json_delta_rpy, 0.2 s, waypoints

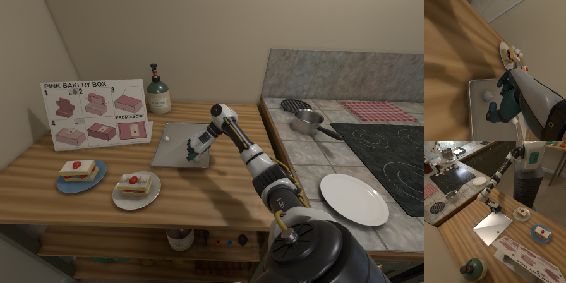R 520 -424 892, 41 5 -91, -4 100 4, 24, tips 16 20 106, 16 75 108, 6 43 74, -10 40 66, -22 39 59. Base. Head -45 37. Camera 76 -66 1446, 54 -55 -64, -70 -71 3

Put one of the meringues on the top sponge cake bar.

{"arm": {"position": {"x": 0.0, "y": 0.0, "z": -20.0}, "rotation": {"roll": -0.2, "pitch": 0.0, "yaw": -0.1}, "thumb": {"thumb_x": -0.1, "thumb_y": -0.1, "thumb_z": 0.0}, "index": {"index_x": -0.4, "index_y": 0.1, "index_z": -0.1}, "middle": {"middle_x": 0.0, "middle_y": 0.1, "middle_z": 0.1}, "ring": {"ring_x": -0.1, "ring_y": -0.6, "ring_z": -0.7}, "little": {"little_x": 0.3, "little_y": -0.6, "little_z": -0.1}}, "base": {"forward": 0.3, "left": 0.2, "turn_left": 0.0}, "head": {"pan": 0.9, "tilt": -0.1}}
